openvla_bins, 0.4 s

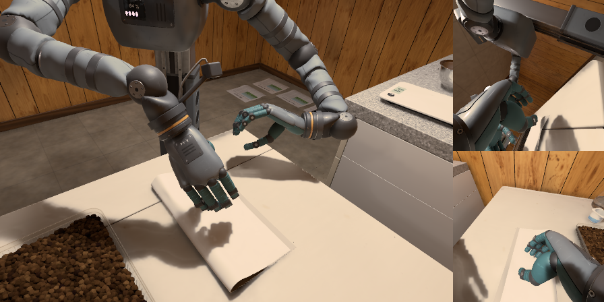R -5 64 520, 32 55 77, 43 64 -63, 36, tips 15 21 124, 21 72 125, 4 72 125, -13 73 122, -28 75 109. L 40 -31 654, -81 57 14, 59 80 10, 28, tips 15 -25 125, 21 -68 126, 4 -68 125, -13 -69 122, -28 -70 109. Camera 1192, 6 -80 -60

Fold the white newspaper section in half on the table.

78 124 127 96 81 134 96 128 128 128 128 128 128 128 128 128 128 128 128 128 128 128 128 128 128 128 128 128 75 128 128 128 128 128 128 128 128 128 128 128 128 128 128 128
